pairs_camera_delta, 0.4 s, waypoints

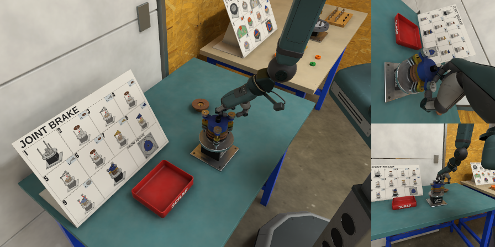R 150 -26 955, -1 52 85, -100 4 -4, 16, tips 20 24 108, 17 67 109, 6 45 63. Base. Camera 790, 0 -73 -69

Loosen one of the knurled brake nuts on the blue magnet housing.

position x=+3 y=+1 z=+1 rotation rx=-15.8 ry=+14.4 rz=+17.5 grip=+5 thumb thumb_x=-3 thumb_y=-3 thumb_z=-2 index index_x=+0 index_y=+6 index_z=-2 middle middle_x=+0 middle_y=-2 middle_z=+9 | base forward=+0 left=+0 turn_left=+0.0
